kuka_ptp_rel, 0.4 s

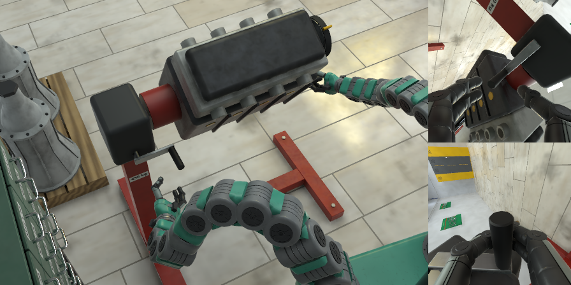R joints 27 22 -20 18 -37 -12 -132, 939 -143 814, 82 40 -41, -42 -6 -90, 0, tips 0 -4 145, 12 1 143, -12 7 146. L joints 77 12 -16 29 -72 -31 -109, 535 577 946, 92 -29 -26, 38 59 71, 55, tips 0 37 145, 12 -35 146, -12 -35 146. Camera -338 680 2337, 57 -17 -80, -32 -95 -2

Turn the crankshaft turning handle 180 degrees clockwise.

R: PTP_REL {A1 -2.72, A2 -2.99, A3 1.37, A4 1.59, A5 -14.20, A6 0.56, A7 15.98}
